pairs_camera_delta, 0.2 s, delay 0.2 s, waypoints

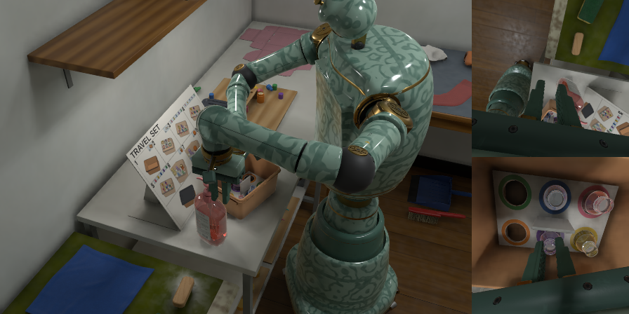R 7 69 1584, 2 78 62, -36 59 -73, 16. L -36 93 1129, 3 78 63, -92 -23 33, 18. Base. Camera 1898, -2 -78 -63

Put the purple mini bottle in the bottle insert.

R: position x=+0 y=+3 z=+2 rotation rx=+0.1 ry=+0.2 rz=-0.2 grip=-16 | L: position x=+0 y=+0 z=+0 rotation rx=-0.1 ry=+0.0 rz=+0.0 | base forward=+0 left=+0 turn_left=+0.1
